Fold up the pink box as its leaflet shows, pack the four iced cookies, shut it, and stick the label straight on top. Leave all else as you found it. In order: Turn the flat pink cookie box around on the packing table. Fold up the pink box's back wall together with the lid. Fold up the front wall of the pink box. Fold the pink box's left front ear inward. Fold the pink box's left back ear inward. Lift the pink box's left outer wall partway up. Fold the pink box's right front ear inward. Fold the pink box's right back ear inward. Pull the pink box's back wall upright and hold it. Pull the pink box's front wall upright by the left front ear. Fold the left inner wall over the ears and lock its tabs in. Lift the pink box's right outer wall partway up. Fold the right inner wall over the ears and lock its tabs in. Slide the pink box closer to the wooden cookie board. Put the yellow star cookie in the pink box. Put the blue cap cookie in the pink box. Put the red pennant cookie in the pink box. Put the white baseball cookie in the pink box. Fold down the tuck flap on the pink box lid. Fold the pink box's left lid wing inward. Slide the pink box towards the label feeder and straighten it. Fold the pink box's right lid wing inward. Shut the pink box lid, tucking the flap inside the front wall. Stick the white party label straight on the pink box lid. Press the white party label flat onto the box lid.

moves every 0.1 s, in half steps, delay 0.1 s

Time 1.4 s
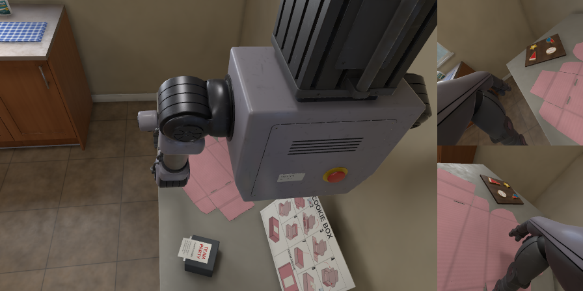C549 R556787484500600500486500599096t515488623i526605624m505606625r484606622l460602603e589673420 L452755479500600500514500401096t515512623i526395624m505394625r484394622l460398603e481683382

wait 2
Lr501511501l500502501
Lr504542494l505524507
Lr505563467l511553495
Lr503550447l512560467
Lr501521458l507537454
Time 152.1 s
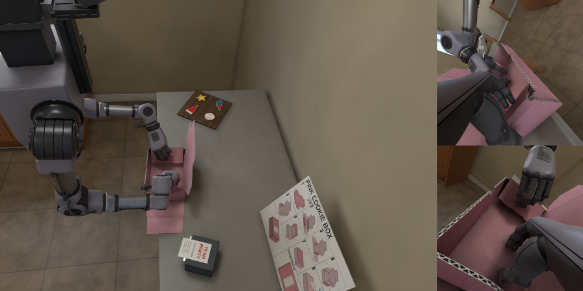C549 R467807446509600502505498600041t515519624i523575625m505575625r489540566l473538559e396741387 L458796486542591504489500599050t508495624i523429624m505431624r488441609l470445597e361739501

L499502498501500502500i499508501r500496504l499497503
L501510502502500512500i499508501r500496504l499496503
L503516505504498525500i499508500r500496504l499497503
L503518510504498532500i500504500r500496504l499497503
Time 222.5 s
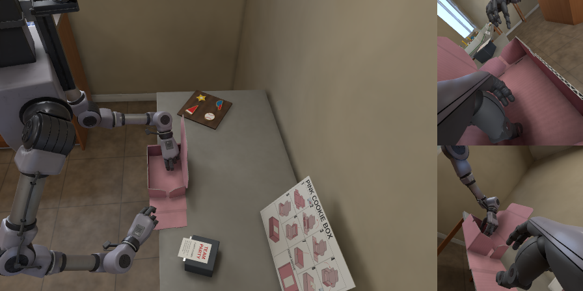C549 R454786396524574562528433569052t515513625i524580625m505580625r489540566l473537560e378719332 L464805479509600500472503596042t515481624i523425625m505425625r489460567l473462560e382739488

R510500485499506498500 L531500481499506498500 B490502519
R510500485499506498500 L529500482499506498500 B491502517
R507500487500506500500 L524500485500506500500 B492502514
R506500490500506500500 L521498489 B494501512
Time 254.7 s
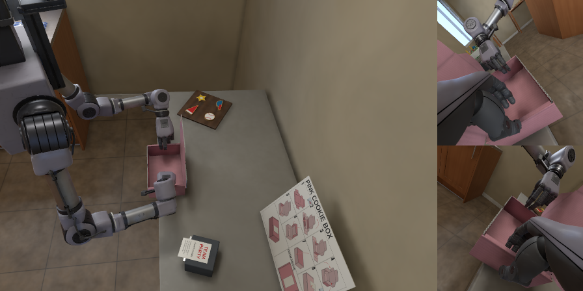C549 R463796437499600507488493599032t515523624i523570625m505570626r489540566l473537560e408739363 L455787495502600494480506598031t515476624i523430625m505430625r489460566l473463560e379735498

L496542502
L500516500500500500500
hold
hold
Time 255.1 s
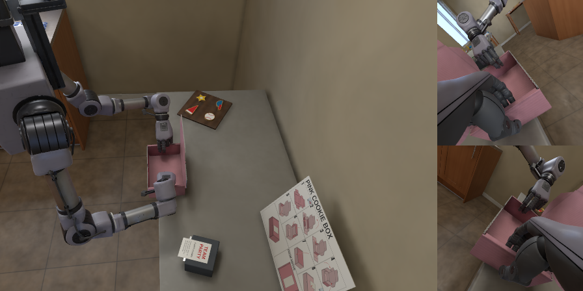C549 R463796437499600507488493599032t515523624i523570625m505570626r489540566l473537560e408739363 L454795497501600493481507598031t515476624i523430625m505430625r489460566l473463560e379734500

R500506500t500502500i500499500m500498500 L499506498t500499500i500501500m500501500
R500510500t500505500i500496500m500494500 L500512500t500496500i500504500m500505500
R500512500i500496500 L498516501
R500510500t500504500i500496500m500494500 L498514501t500496500i500504500m500505500
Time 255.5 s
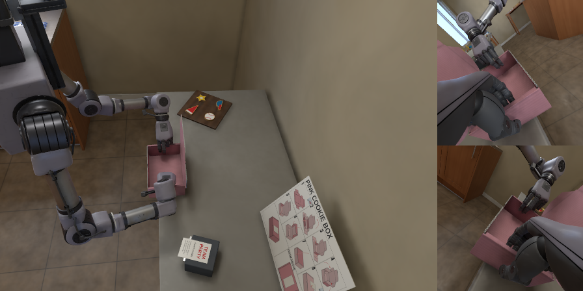C549 R463797437499600507488493599028t515525624i522569625m505568626r489540566l473537560e408739363 L454796497501600493481507598028t515475624i522432625m505432625r489460566l473463560e380734500

Rt500504500i500496500m500494500 Lt500497500i500504500m500505500
Rt500504500i500496500m500494500 L500504500t500497500i500504500m500505500
Rt500504500i500495500m500494500 Lt500497500i500505500m500505500
Rt500504500i500495500m500494500 Lt500497500i500505500m500505500
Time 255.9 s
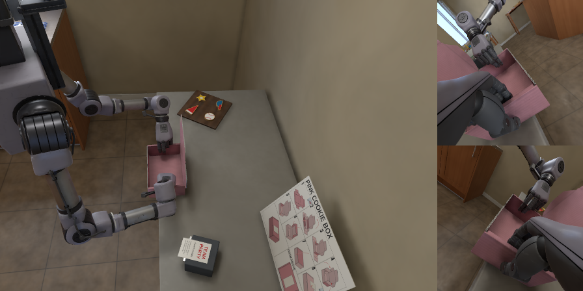C549 R463798437499600507488493599016t515531624i522563625m505560626r489540566l473537560e408739363 L454798497501600493481507598018t515471624i522437625m505438625r489460566l473463560e380734501

Rt500504500i500495500m500494499 Lt500497500i500505500m500505500
R503502501t500504500i500495500m500499499 L501500502t500497500i500505500m500500499
R506502506t500499500i500495500 L507500508t500497500m500499499
R509502513t500499500i499495500 L511500517500502500500t500496501i500500499
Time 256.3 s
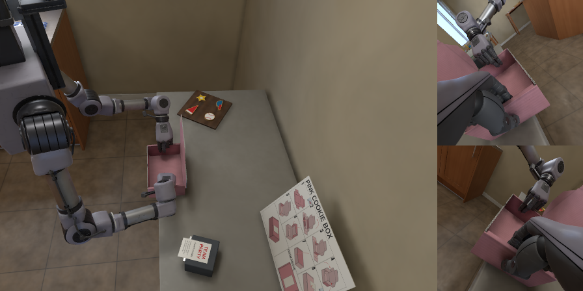C549 R463798437499600507488493599008t515534625i521557625m505557626r489540566l473537560e408739364 L454798497501600493481507598010t515467624i521442626m505442626r489460566l473463560e380734501

R512500518500502500500t500507498i500497499m500494498l500500499 L516500521i500500499
R513500520t501515495i500496497m500492497r500500497l500500498 L516500521t500495500
R512500518t502520493i499493496m500490496l500500497 L515500519t500494500i500501500
R510500515t502518494r500500497 L513500516500502500500t500496498i500502499m500501499
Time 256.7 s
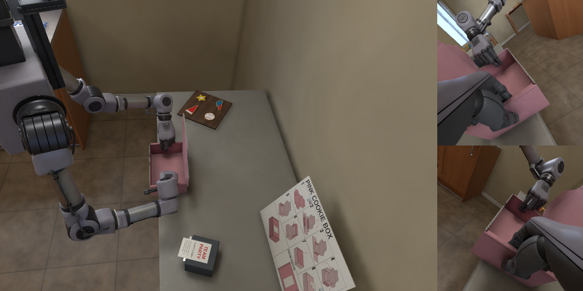C549 R465799441499600507489493599006t515535624i521556625m505556626r489540565l473537559e410740367 L457798500501600493482507598009t515463625i522441625m505440625r489460566l473463560e384731504

R507498510r500500497l500500497 L507498510t501490496i500506498m500505498r500500498l500500498
R503498505 L502500504t502484494i499509497m500508497r500500497
Rr500500497l500500498 Lt502483493i499509497m500508497r500500497l500500497
R498502501500502500500r500501497l500501498 Lr500500497
